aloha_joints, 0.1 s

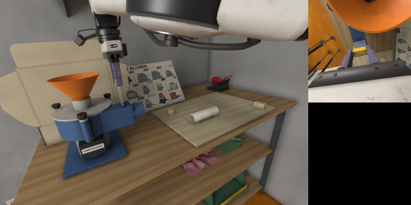R joints -53 105 86 58 -101 -102 -93, 829 253 268, -1 0 -100, 100 -6 -1, 39. Torso joints 642. Base. Camera 359 353 362, 84 -41 -36, -46 -88 -9
[-0.925, 1.826, 1.501, 1.005, -1.757, -1.772, -1.621, 0.35, 0.642, 0.000, 0.000, 0.000]

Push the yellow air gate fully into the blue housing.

[-0.925, 1.823, 1.500, 1.012, -1.756, -1.770, -1.627, 0.00, 0.642, 0.000, 0.000, 0.000]
